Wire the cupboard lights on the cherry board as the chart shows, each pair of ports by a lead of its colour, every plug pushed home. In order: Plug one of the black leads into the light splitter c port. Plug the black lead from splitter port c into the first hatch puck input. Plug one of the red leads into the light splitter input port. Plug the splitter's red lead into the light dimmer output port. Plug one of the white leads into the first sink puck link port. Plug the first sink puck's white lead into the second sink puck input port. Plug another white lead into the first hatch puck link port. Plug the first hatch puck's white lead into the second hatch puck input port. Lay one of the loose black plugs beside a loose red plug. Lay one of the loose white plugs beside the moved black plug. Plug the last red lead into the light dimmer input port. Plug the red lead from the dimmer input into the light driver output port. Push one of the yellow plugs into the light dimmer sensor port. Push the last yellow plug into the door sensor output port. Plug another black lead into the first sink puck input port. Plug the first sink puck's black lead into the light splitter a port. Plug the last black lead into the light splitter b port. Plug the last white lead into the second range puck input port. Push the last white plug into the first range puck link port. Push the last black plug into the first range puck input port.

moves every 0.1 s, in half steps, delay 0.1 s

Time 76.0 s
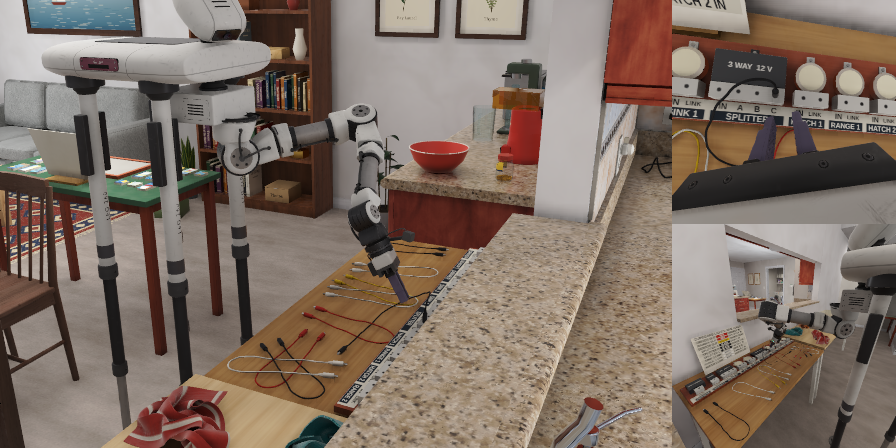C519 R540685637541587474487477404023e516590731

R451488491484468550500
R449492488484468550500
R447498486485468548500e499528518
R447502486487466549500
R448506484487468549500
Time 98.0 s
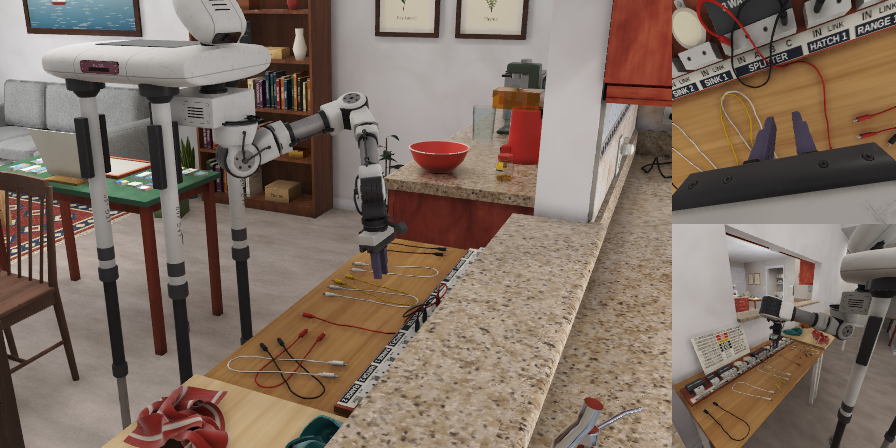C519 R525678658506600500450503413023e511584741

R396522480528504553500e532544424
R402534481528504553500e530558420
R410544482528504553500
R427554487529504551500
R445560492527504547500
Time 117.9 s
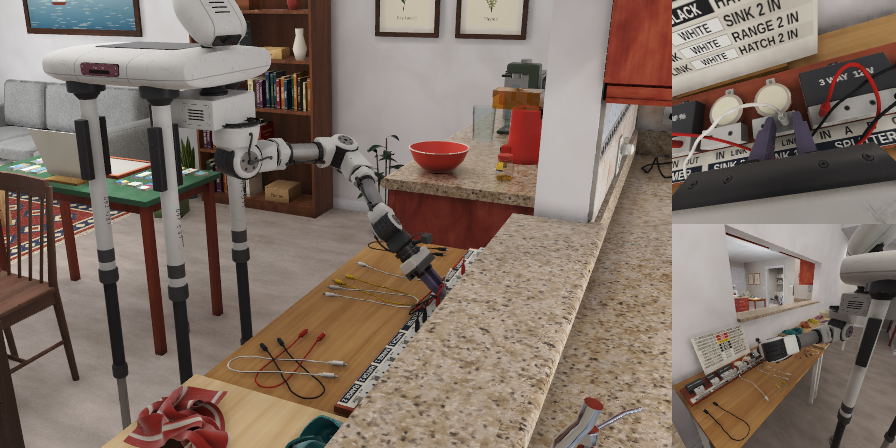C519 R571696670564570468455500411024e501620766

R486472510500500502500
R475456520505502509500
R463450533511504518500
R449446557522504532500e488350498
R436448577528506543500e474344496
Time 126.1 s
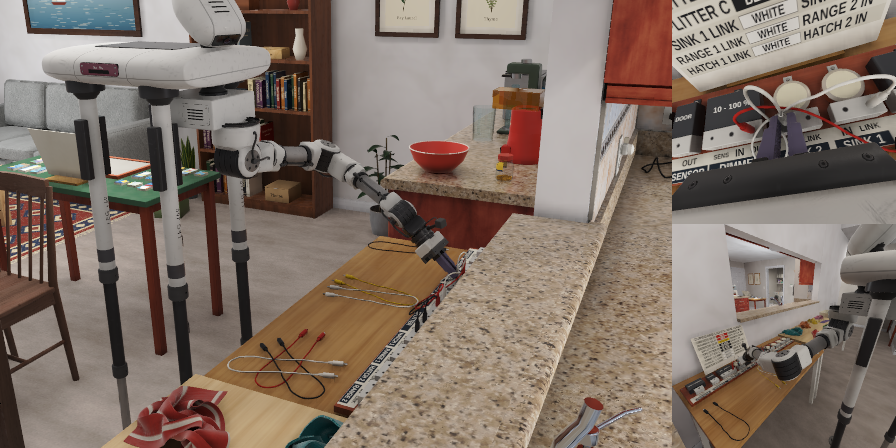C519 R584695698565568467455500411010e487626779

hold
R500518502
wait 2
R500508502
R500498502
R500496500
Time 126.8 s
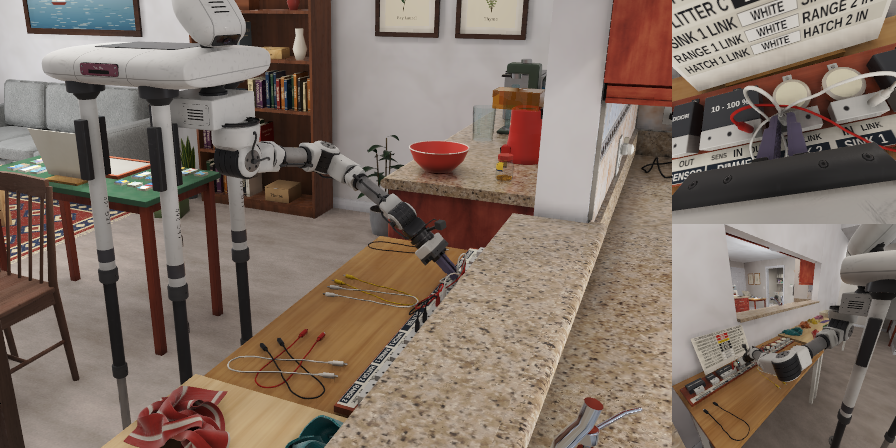C519 R584696698565568467455500411010e487627779

hold
hold
R500496502500500500514
hold
hold
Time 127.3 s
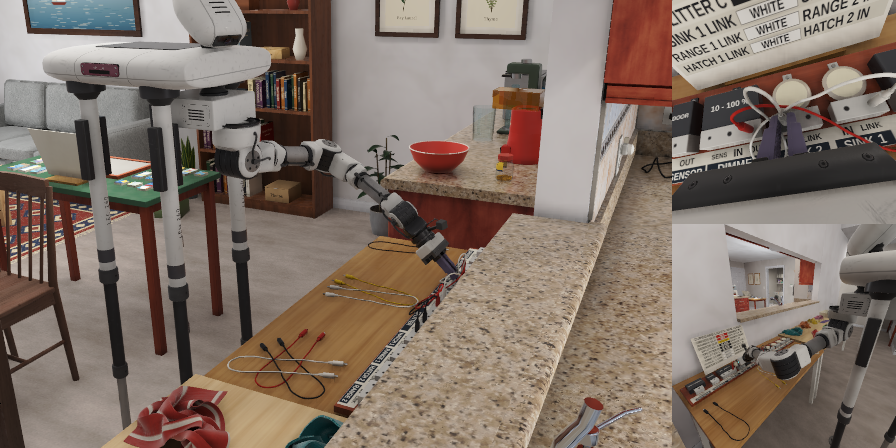C519 R584696697564570468455500411010e488626779

hold
hold
hold
hold
hold
R498502500
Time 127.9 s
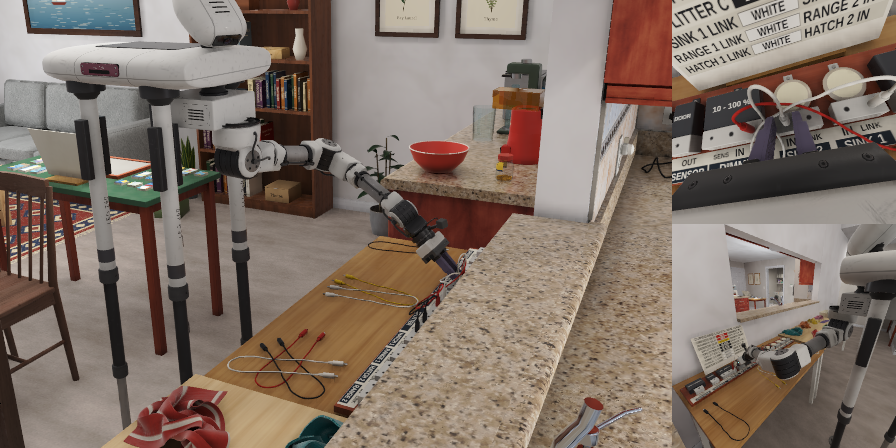C519 R584696698564570468455500411024e488625779

hold
hold
hold
R493490503
R485476504
R469458507503498509500
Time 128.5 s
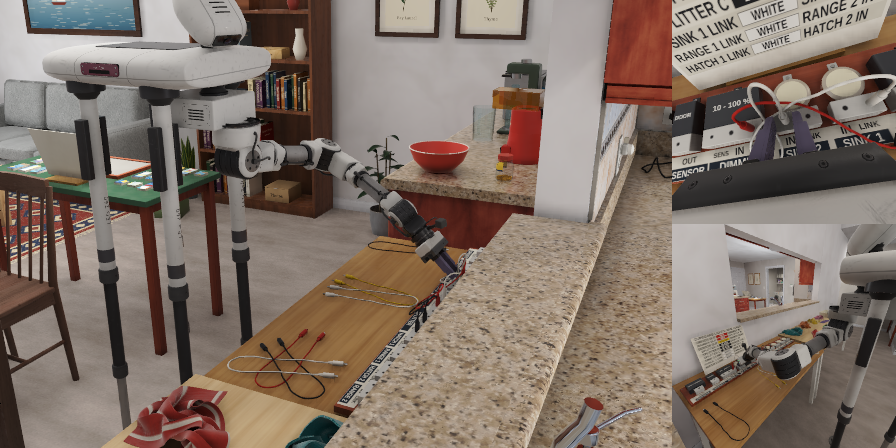C519 R583695698564570468455500411024e488625779

R452450507507498519500e503414507
R433446504513496534500
R415448501517494547500
R400456495518494555500
R392466490520494558500e519412468
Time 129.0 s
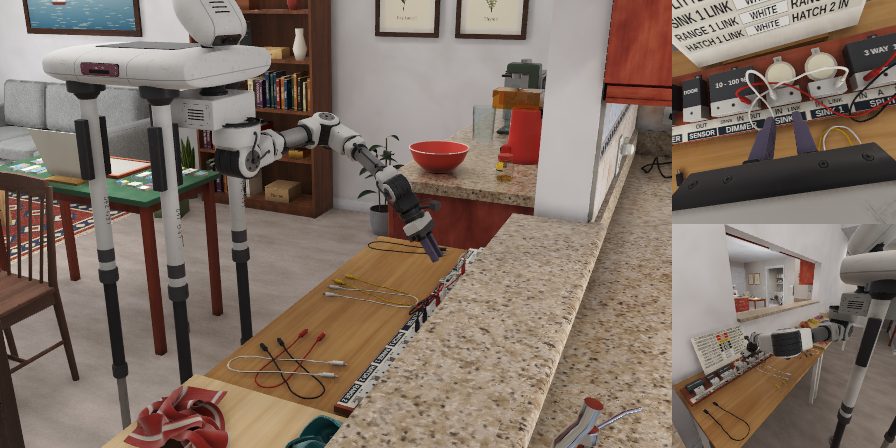C519 R568682700545586478459498409024e488604780

R387476485519494560500e524434463
R385484483519494560500e528454460
R384494480519496560500e532476460
R384502480522496558500e536490459
R384514479522494558500e543506454
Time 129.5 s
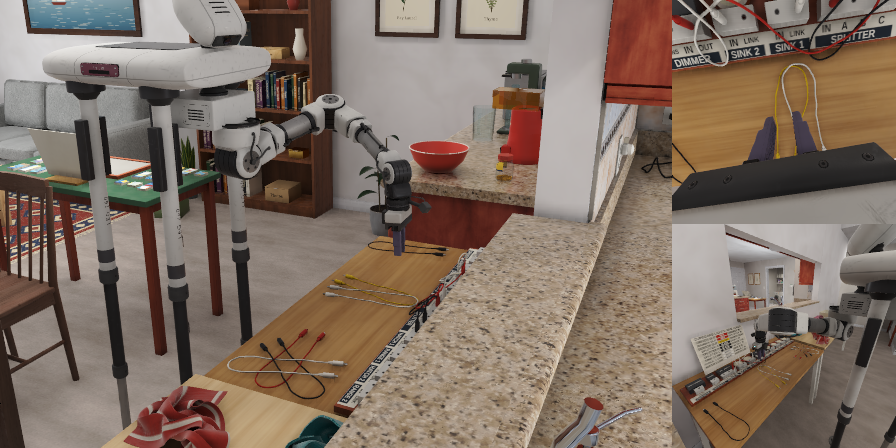C519 R539678697499600495465495406024e493589772

R388524477520494558500e545520454
R394536476520494558500
R404546478520494558500
R422556482520494556500
R443560487519494551500
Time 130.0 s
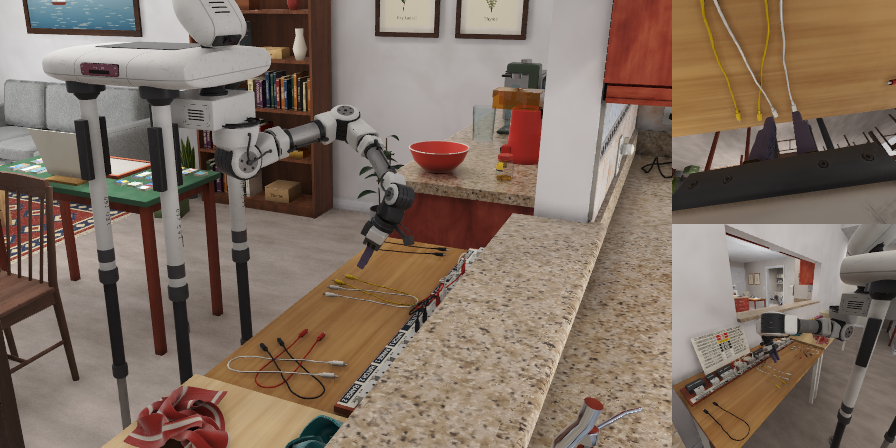C519 R515685692457590510471497404024e504596760

R466550495514496541500
R484536498508498526500e523544469
R494520499504498513500e511516479
R498510500e507504493
Re500502500
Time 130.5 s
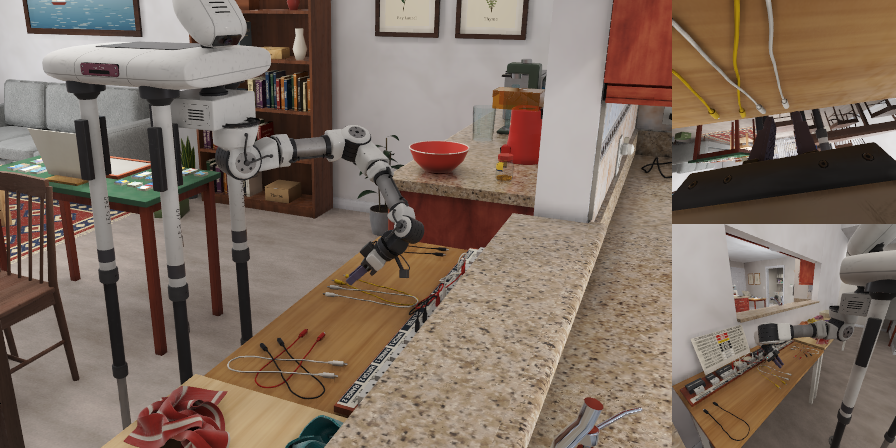C519 R507696691431570518475500403024e511610750

hold
hold
hold
R487510504
R469522507
R444540512
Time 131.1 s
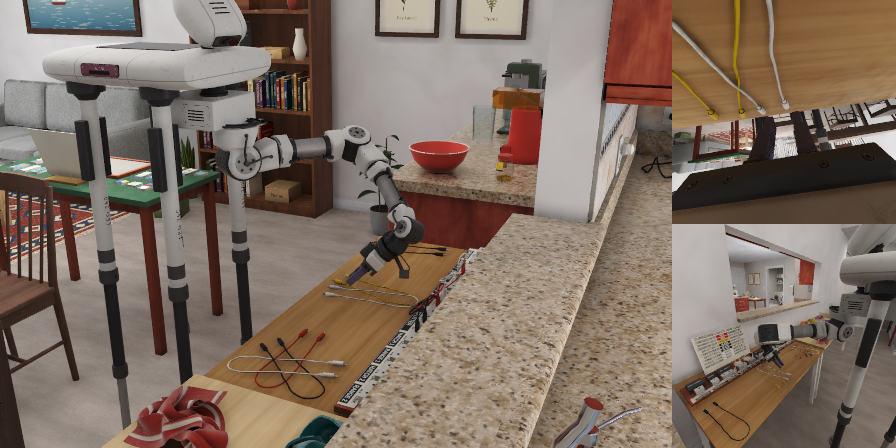C519 R506696691432571518475500403024e511610751

R431552516
R444546512500498500500
R469532507
R490518502
R494512501
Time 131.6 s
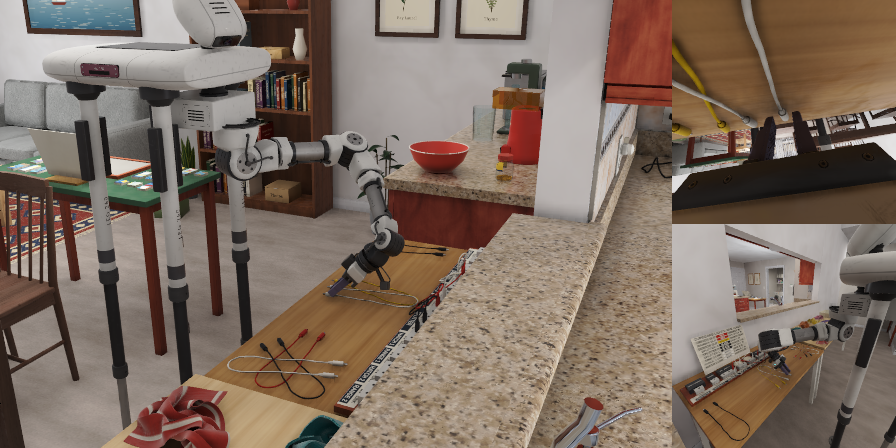C519 R493706694431571517476500403024e508616755

R498506500
hold
hold
R500502500500500500476
hold
hold
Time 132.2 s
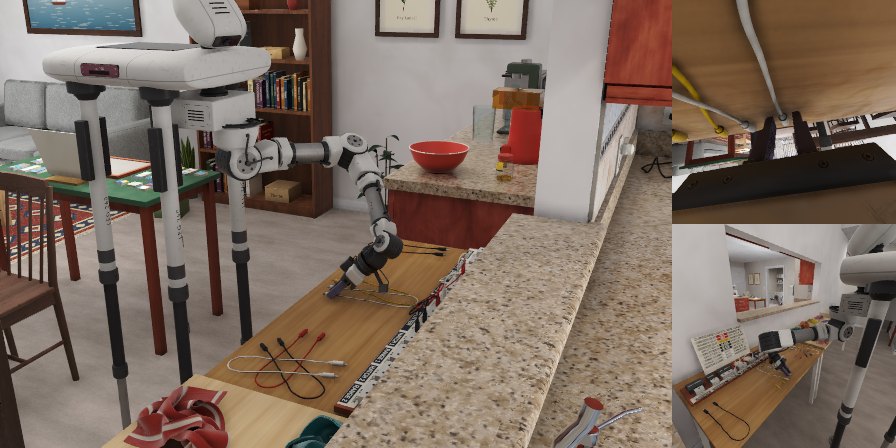C519 R493708694431571517476500403024e508617756

hold
hold
hold
hold
hold
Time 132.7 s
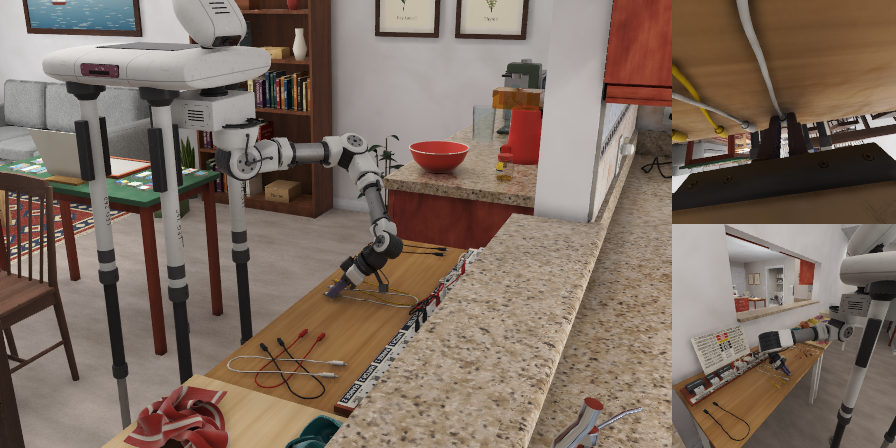C519 R493708694431571517476500403011e508617755

hold
R500490500e503486496
R500476498500500498500
R505456491496502487500
R515442480492504474500
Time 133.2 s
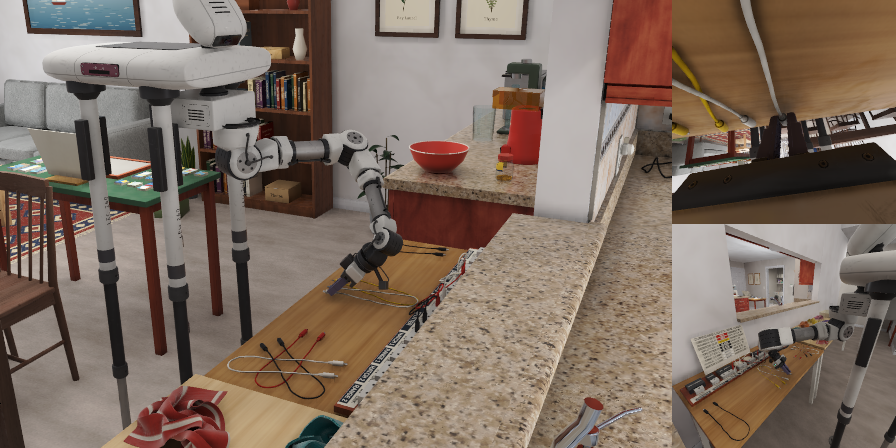C519 R493705694432571517476500403010e509614755

R528430460487504464500
R539424439486504459500
R548428422484506457500e503428480
R554438411484506455500
R559452404483506455500
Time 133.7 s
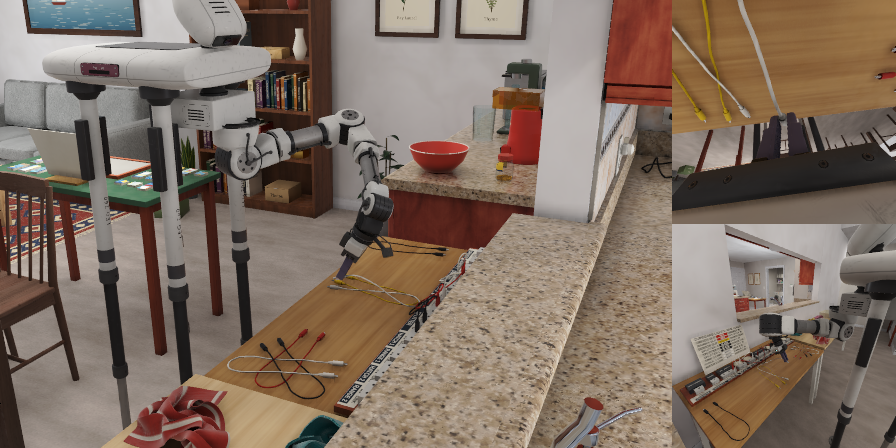C519 R500689682457589511472498404010e507598756

R564460398483506455500
R566470397483506455500e519466440
R566476395484504455500e520466432
R569484393484504455500e521476430
R569490391483506455500e521488428
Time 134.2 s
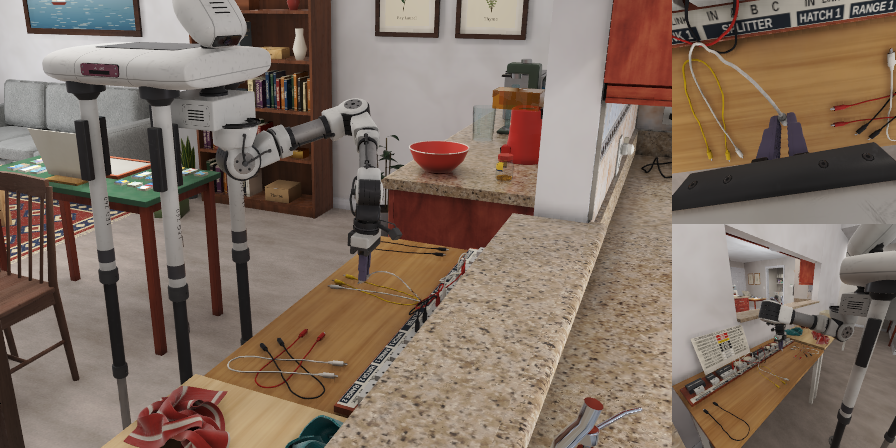C519 R517679654498600497465496406010e512588742

R571498393483506453500e521500426
R570506395483506453500e520506422
R572520398483504453500e520520420
R571532403483504455500e519536424
R563544420484504455500e518550434
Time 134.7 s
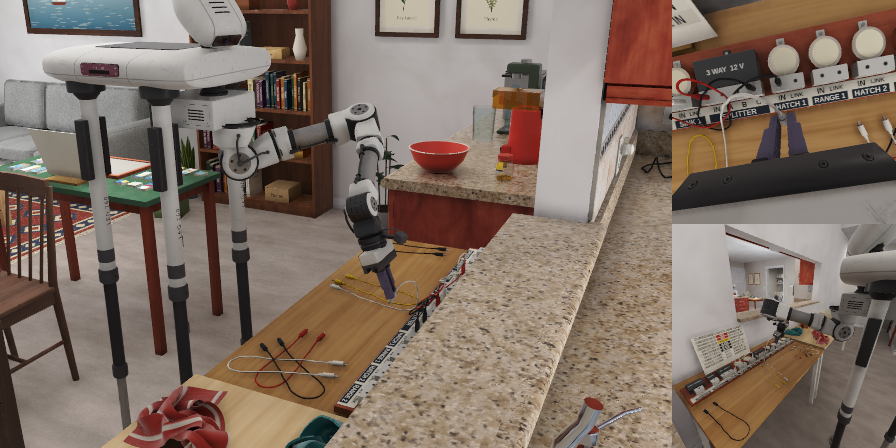C519 R533679629532593483460497409010e517588722

R551548441484506455500e514558447
R534542465488504462500
R519534483492504474500
R511522496496502485500
R506514501
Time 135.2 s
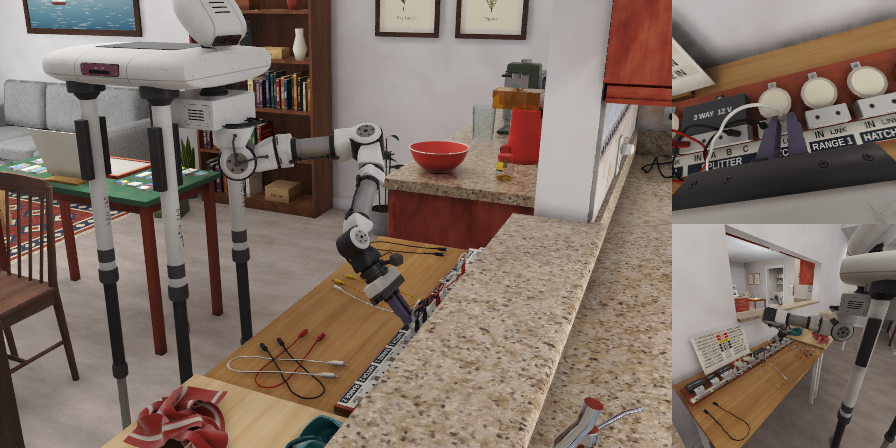C519 R544690615559575470455500411010e520600710

hold
hold
hold
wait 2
R500506502497500495500
R500510502495500493500
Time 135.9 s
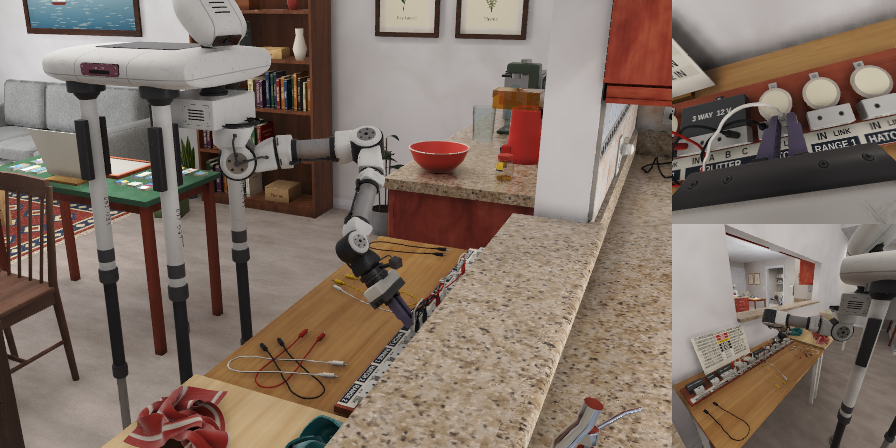C519 R544691615561573470455500411010e520602710

R500514502497500493500
R500514502
R498514500
R500512500e501506496
R500514500e501502496
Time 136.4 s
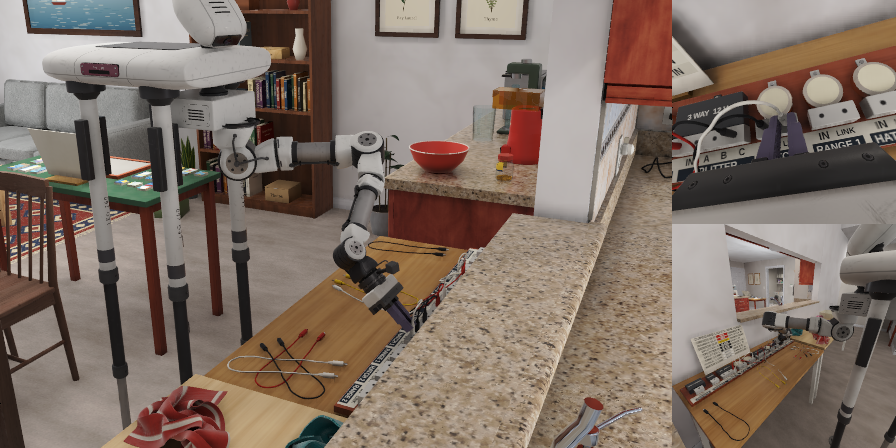C519 R544694615563570468455500411011e520606711

R500516502
R500520500
R500524500
R500524502
R502524502
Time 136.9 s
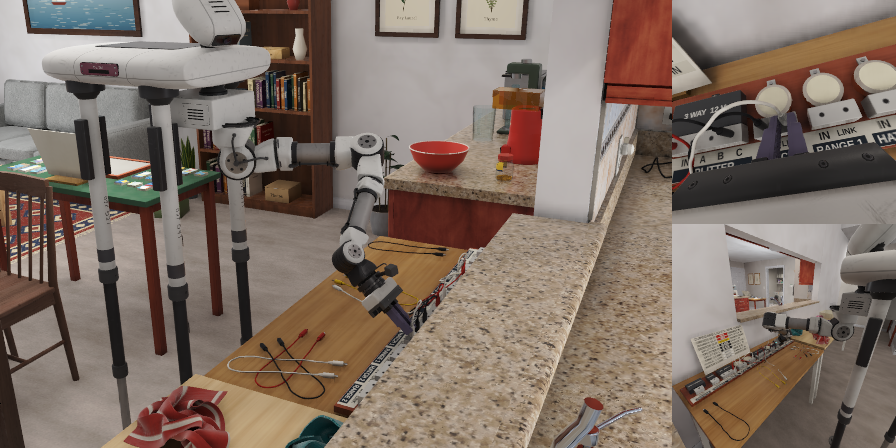C519 R544696615564569468455500411010e520608710

R500518502
hold
hold
R500508502
R500498502
R500496502
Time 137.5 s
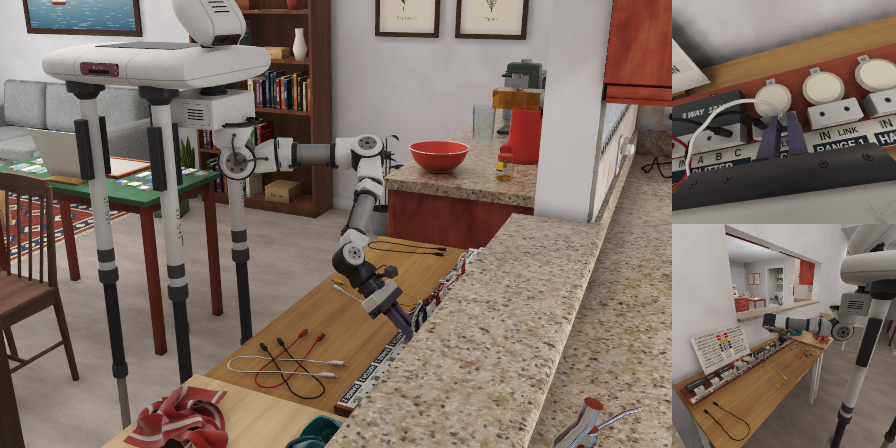C519 R544697615565569468455500411010e520609710

hold
hold
R500498500
hold
hold
hold
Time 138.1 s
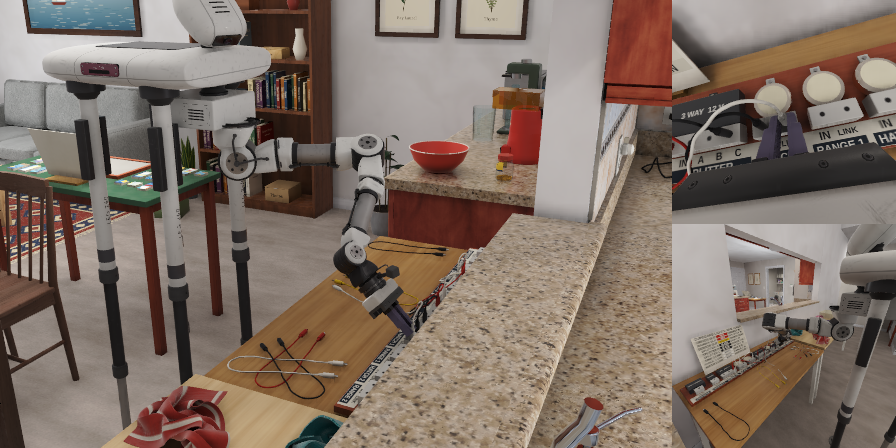C519 R544697615563571468455500411010e520608710

R500500500
hold
hold
hold
R500500500500500500513
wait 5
R493486505
R486472510500500502500
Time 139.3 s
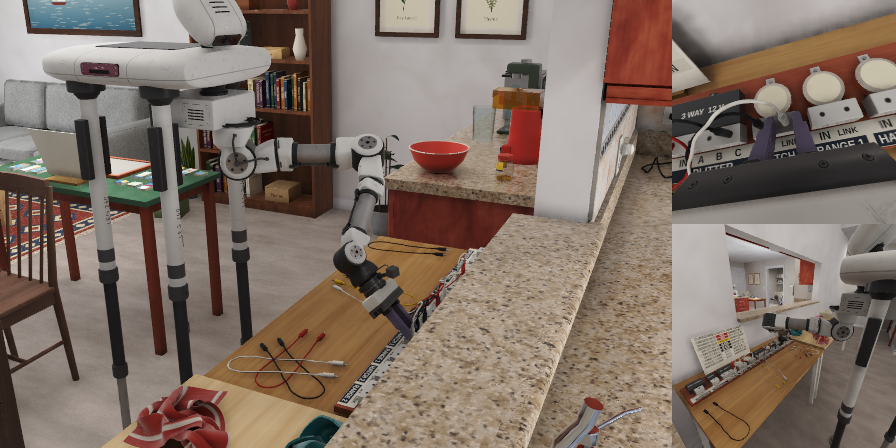C519 R544697615563571468455500411023e520608710

R476456523505502507500
R464450537514504516500e492434525
R452444564524508530500e484404542
R441444586530510541500
R435452608536512546500e472428579
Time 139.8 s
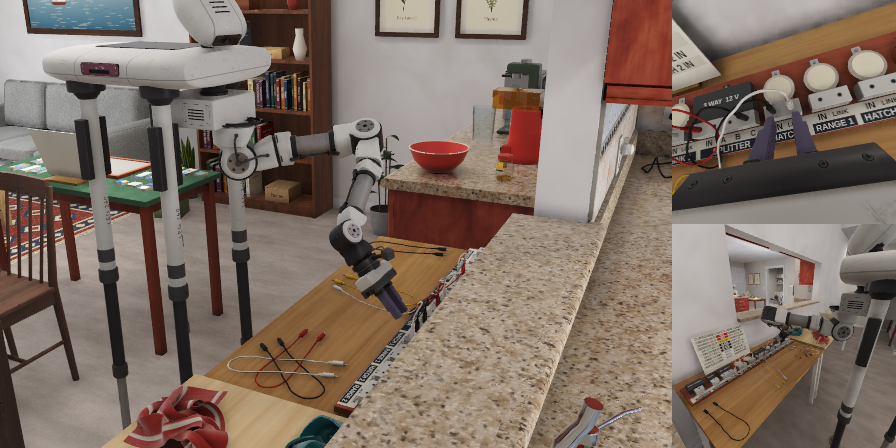C519 R537686623555579473453503412023e519595716

R432464617537512548500e476476591
R435480624537514548500e478500592
R438488628537514548500e476498577
R440498631537514548500e477494561
R442506631539512548500e480496550
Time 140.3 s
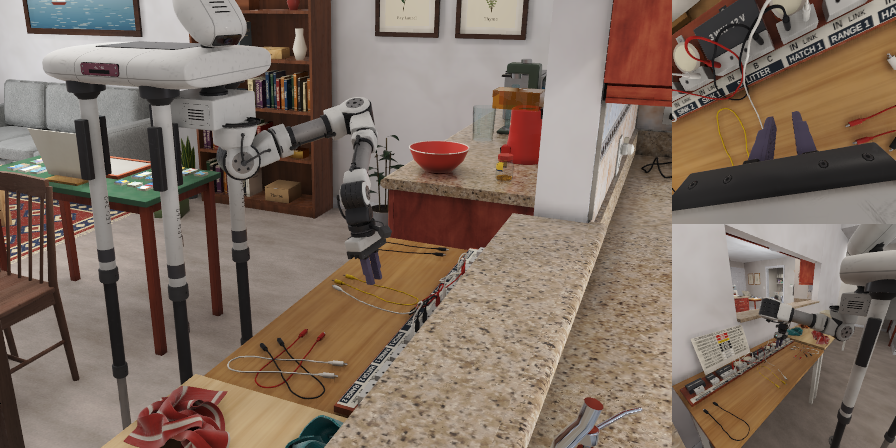C519 R523678649522597495442508419023e513586738

R444518631539512548500e486506540
R448530630539512550500e491516531
R451546624537512550500e502534516
R457558613537512548500e512548502
R467564588536512546500e523558479
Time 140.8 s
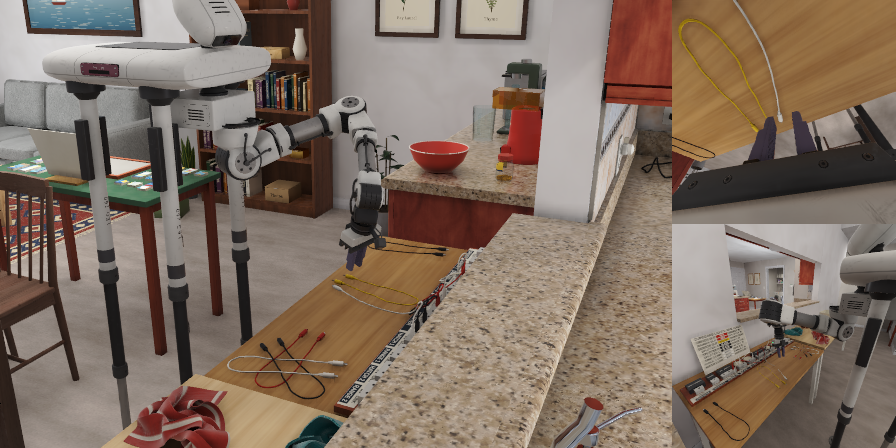C519 R508683685479593530429507430023e509588748

R477564561534512542500
R487552534527510532500
R494538515519506521500
R497520506509504509500
R500510502
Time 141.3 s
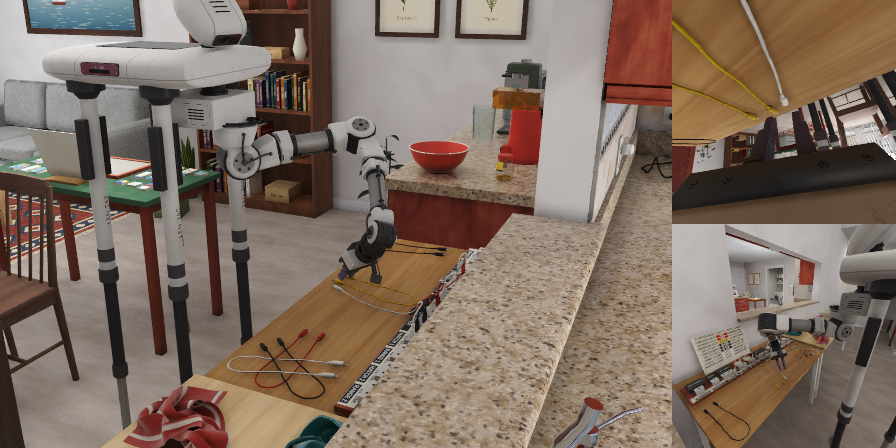C519 R503696699458573553422501437023e515602740

R500504500500500500500
hold
hold
hold
R493512509500498500500
R483524518
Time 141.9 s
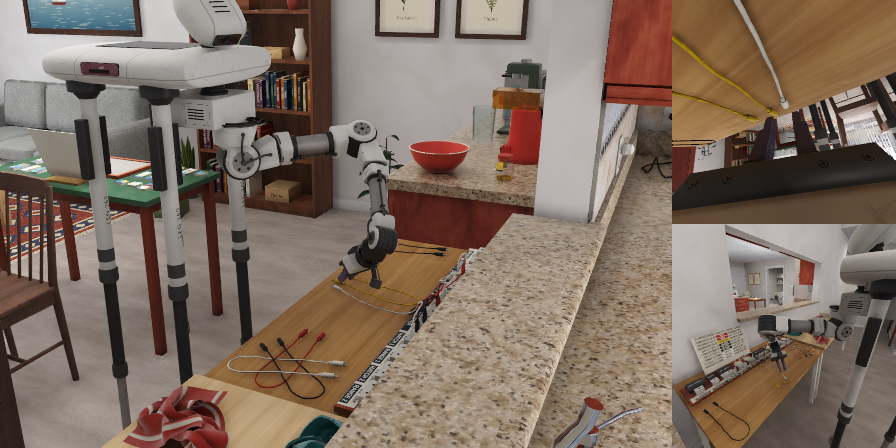C519 R503698699456571555422500438023e515604739

R476532525500496500500
R478532523500496500500
R483530520500496500500
R488528512500496500500e501512506
R493520507
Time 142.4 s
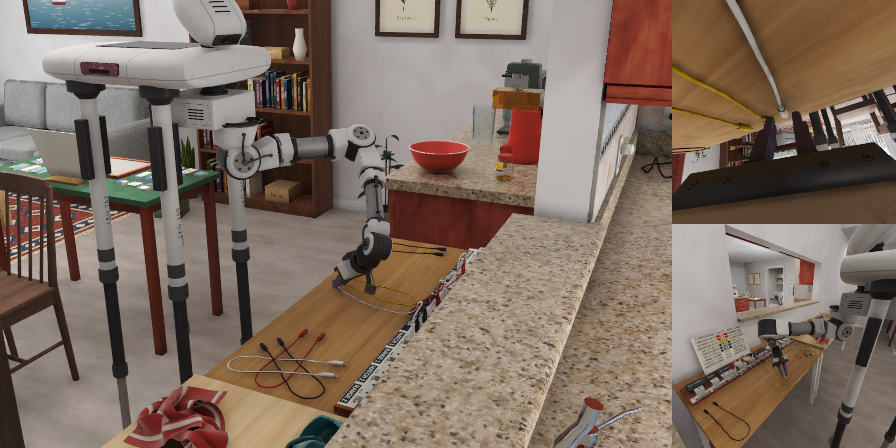C519 R498705704454571554424500435023e514608743

R498514502
R500508500
hold
hold
R500502500500500500476
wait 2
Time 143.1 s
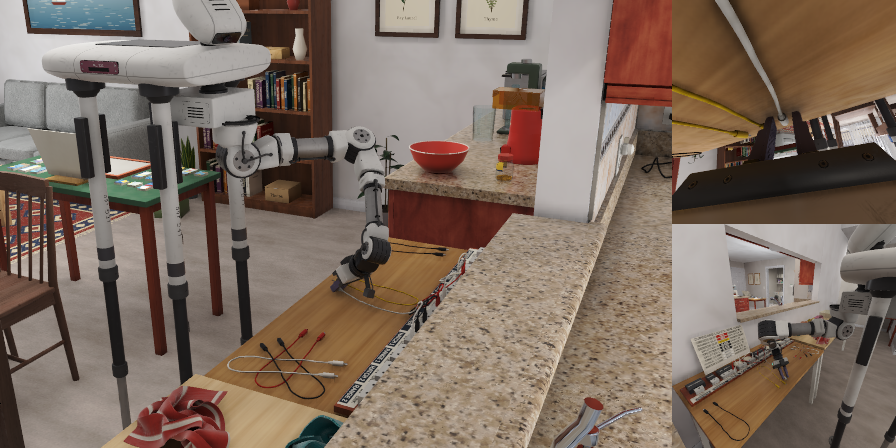C519 R497708705453570554424500435023e514610743

hold
hold
hold
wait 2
R500492498
R501478496498500498500
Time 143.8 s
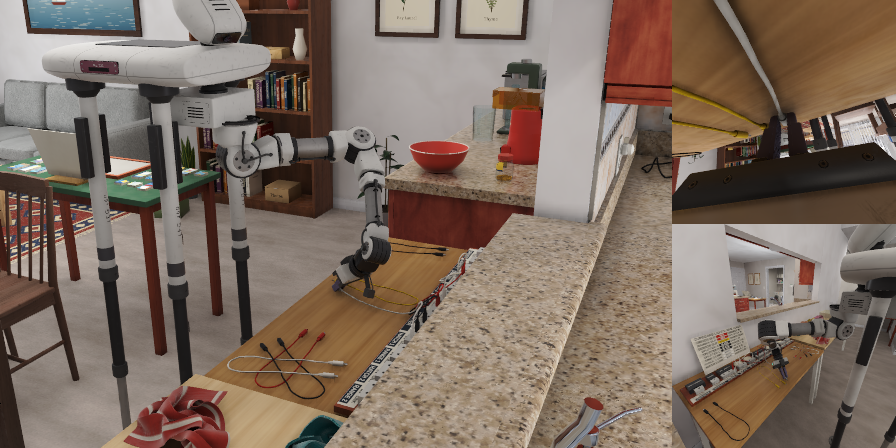C519 R497708705453570554424500434011e514610743

R504458484492498489500
R508444471485494480500
R515432444480492473500
R518426418476492470500e492438501
R521432398476494468500e501448480
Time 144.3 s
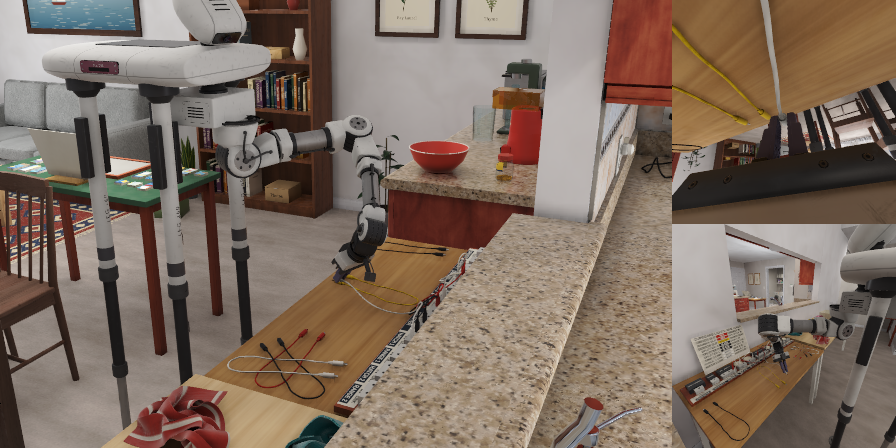C519 R499697699461580545427503432011e512600747

R525444388476492468500e507462469
R526456383476492470500e510470459
R528462379476492470500
R529468375476494468500
R529472373474492468500
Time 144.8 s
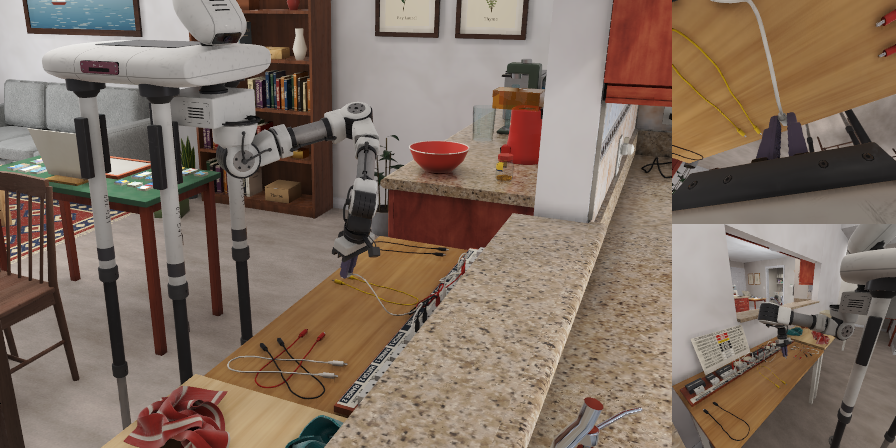C519 R504684674481594527432507427011e514590739

R529478373474492468500e514488431
R531484373474492468500e513490425
R531488371476494468500e512492419
R533492372474494468500e510502419
R533496372474492468500e507506416
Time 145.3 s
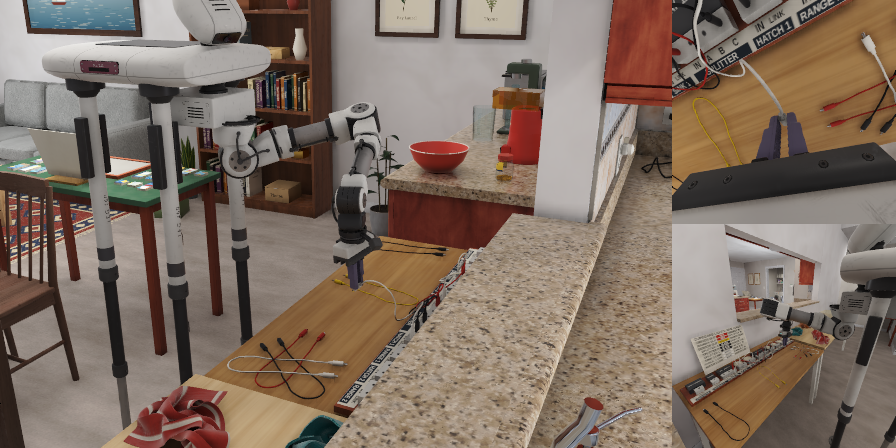C519 R512678639509600504440509420011e517588720

R535500374474492468500e503512411
R535506374476492468500e500518407
R537514376476492468500e498526409
R537526378474494468500e494538408
R538534384475494466500e489546409
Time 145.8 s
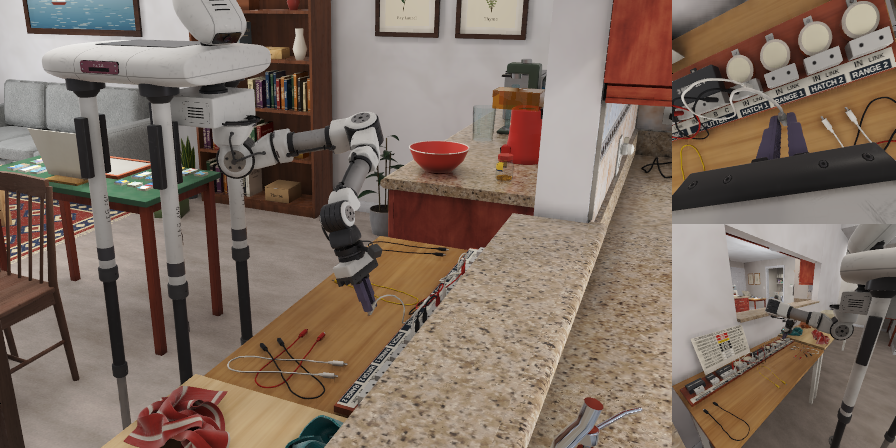C519 R520678606535592485448506415011e517591697

R535544404477492466500e488550421
R531548430476492468500
R524542459480494473500
R517532480485496480500
R511520494492498489500
